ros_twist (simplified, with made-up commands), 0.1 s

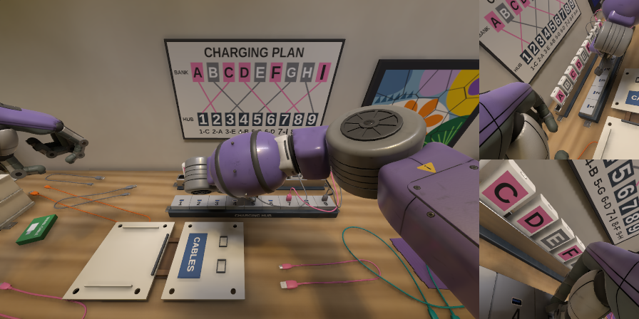R 584 -38 58, 0 -44 -90, 88 -43 22, 0, tips 7 41 123, 17 53 126, 6 45 63, -10 43 56. L 461 340 252, 0 0 -100, -79 61 0, 15, tips 17 -26 107, 17 -68 108, 6 -43 74, -10 -40 66. Base. Head 0 33. Camera 198 0 441, 84 0 -54, 0 -100 0

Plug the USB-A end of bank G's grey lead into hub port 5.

right_twist: {linear: {x: -0.004, y: 0.005, z: -0.009}, angular: {x: -0.04, y: -0.05, z: -0.21}}
right_gripper: {position: 0.000}
right_thumb: {thumb_x: 0.000, thumb_y: 0.000, thumb_z: 0.000}
right_index: {index_x: 0.000, index_y: 0.000, index_z: 0.000}
right_middle: {middle_x: 0.000, middle_y: 0.000, middle_z: 0.000}
right_ring: {ring_x: 0.000, ring_y: 0.000, ring_z: 0.000}
left_twist: {linear: {x: 0.000, y: 0.000, z: 0.000}, angular: {x: 0.00, y: 0.00, z: 0.00}}
left_gripper: {position: 0.015}
left_thumb: {thumb_x: 0.000, thumb_y: 0.000, thumb_z: 0.000}
left_index: {index_x: 0.000, index_y: 0.000, index_z: 0.000}
left_middle: {middle_x: 0.000, middle_y: 0.000, middle_z: 0.000}
left_ring: {ring_x: 0.000, ring_y: 0.000, ring_z: 0.000}
cmd_vel: {linear: {x: 0.000, y: 0.000}, angular: {z: 0.00}}
head: {pan: 0.00, tilt: 0.00}
